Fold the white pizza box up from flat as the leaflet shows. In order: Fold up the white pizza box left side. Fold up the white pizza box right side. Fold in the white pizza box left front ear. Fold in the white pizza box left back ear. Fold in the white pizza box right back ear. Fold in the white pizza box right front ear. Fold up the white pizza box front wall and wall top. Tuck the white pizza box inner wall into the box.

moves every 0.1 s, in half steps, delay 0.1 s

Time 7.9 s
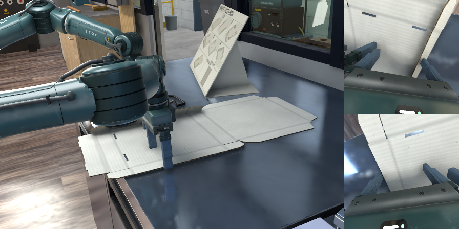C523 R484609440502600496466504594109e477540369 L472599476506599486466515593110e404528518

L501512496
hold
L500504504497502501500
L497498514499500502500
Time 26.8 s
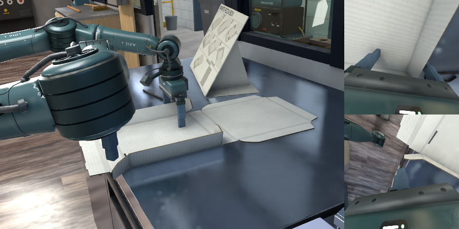C523 R461593414500600500550500587000e475530340 L494606497500600503466497594109e421540501

R508504501
hold
hold
hold
R504528501500506500500
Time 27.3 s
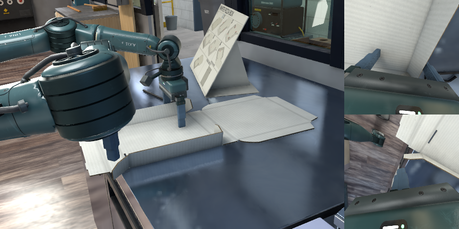C523 R461593414500600500550500587000e475530340 L494606497500600503466497594109e421540501

R504554501500510500500
R502570501499514502500
R500568506500516500500
R495548535500518500500
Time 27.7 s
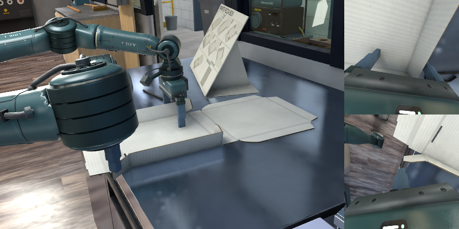C523 R461602414500600500555500583000e476535341 L494606497500600503466497594109e421540501

R491522563500518500500
R480506569502520501500
R479506567502524501500e502498569
R499510570500528500500
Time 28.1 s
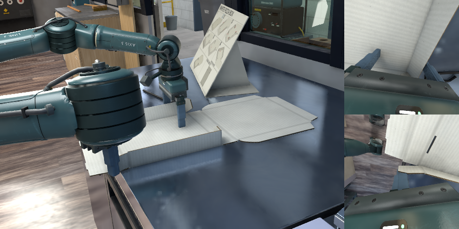C523 R457607423500600500566500575000e478538352 L494606497500600504466496594109e421540500

R518512571498530499500
R533508560494530498500
R543500546491530496500
R551498528489530496500
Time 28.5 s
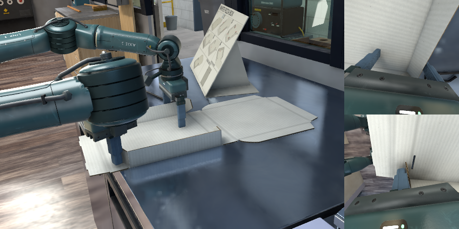C523 R459608437501600498580500560000e477538367 L494606497500600503466497594109e421540501

R554500510488528493500
R552500494489526494500
R544500487491522495500
R528502487495516496500
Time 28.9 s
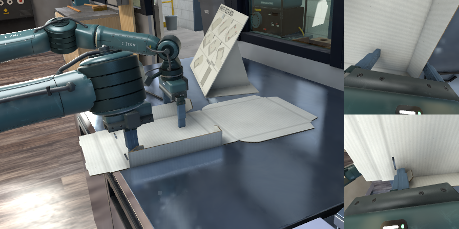C523 R469608440504599489591501542000e476537373 L494606497500600503466497594109e421540501

R510502497501510498500
R486504510506504502500
R469506520509500504500
R478508536513500505500
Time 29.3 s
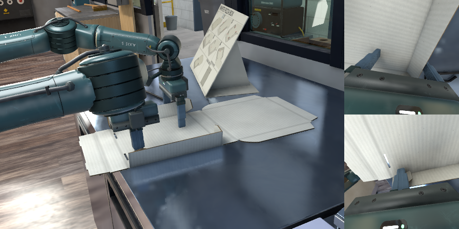C523 R471608439504599489594500534000e476537372 L494606497500600503466497594109e421540501

R491504546513500505516 L499530497509502505490
R476500542509500504500 L500530494
R446496531506500502532 L502530490509500505478
R422492526 L501532492
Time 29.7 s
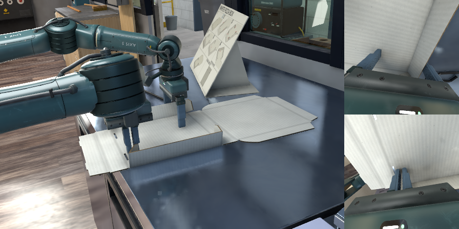C523 R466608447501600497594500534011e475539375 L495606496500600504466496594100e421540500

R413490527502500501527 L500532494
R409492521
R408494510503500503512e485486535
R410496494e489486524
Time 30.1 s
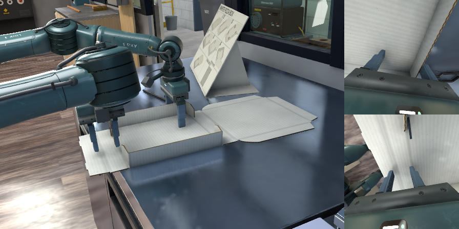C523 R447606452501600499594499534047e473537383 L495606494499600504466496594086e422540498

R413496482 L498532499
R426498481
R445500481
R472502489
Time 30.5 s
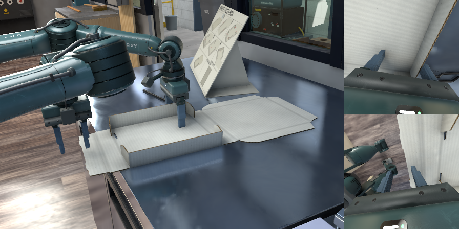C523 R428604449500600500594500534050e470535388 L495606494499600504466496594086e422540498

R493502497
hold
hold
R504520501
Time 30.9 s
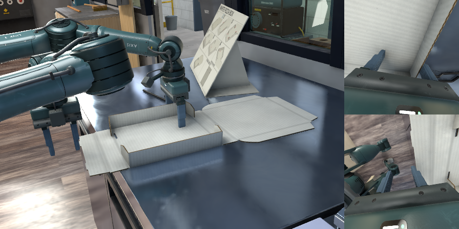C523 R424604448500600500594500534050e470535389 L495606494499600504466496594086e422540498

R506540502
R507544503
R511536504
R519522507
